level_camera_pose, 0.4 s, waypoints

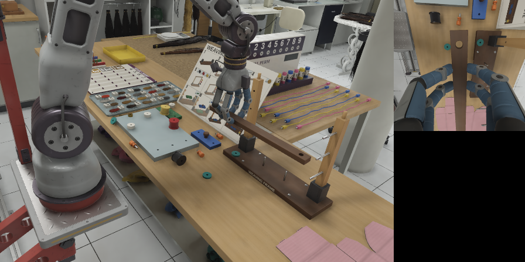R 133 419 816, 7 100 3, 77 -8 64, 19, tips 19 -16 145, 18 18 146, -18 18 146, -18 -17 145. Base. Camera 648, 4 51 86, 100 -8 0
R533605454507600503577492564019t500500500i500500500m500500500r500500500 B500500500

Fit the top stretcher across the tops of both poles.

R557576473500600501581499559004t500536477i500450462m500451463r500548463
